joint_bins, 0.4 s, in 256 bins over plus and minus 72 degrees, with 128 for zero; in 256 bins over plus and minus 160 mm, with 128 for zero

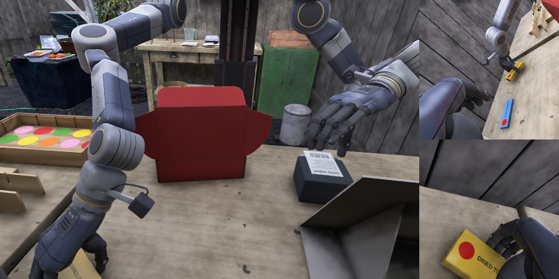R joints 11 74 -104 39 50 -55 80, 699 -165 33, 0 0 -100, 87 -49 0, 50, tips 15 16 124, 21 80 125, 4 81 125, -13 80 122, -28 78 109. L joints 88 48 -75 108 93 -67 -53, 451 237 209, 34 -26 -90, -49 77 -41, 91, tips 15 6 125, 21 -99 126, 4 -100 126, -12 -100 122, -28 -100 105. Torso joints 589. Base. Camera 890 87 445, -86 -16 -49, -20 98 2

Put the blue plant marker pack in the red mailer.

153 138 123 169 125 121 132 92 128 128 128 128 128 128 128 128 128 128 128 128 128 128 128 102 123 122 125 80 151 181 198 129 123 129 128 131 129 128 130 128 128 129 128 128 128 128 127 128 128 128
